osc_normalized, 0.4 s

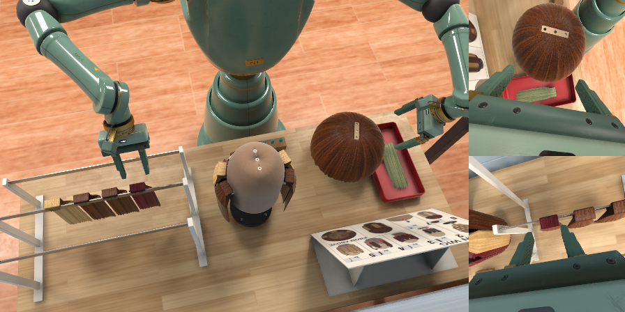R 499 -397 326, 48 1 -88, 1 -100 0, 48. L 479 364 236, -18 -46 -87, -93 38 -1, 110. Base. Camera 920 -231 1205, -42 9 -90, 20 98 0

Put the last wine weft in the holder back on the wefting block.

[0.017, -0.027, -0.063, 0.000, 0.000, 0.000, 0.13, 0.000, 0.000, 0.000, 0.000, 0.000, 0.000, -1.00, 0.000, 0.000, 0.000]
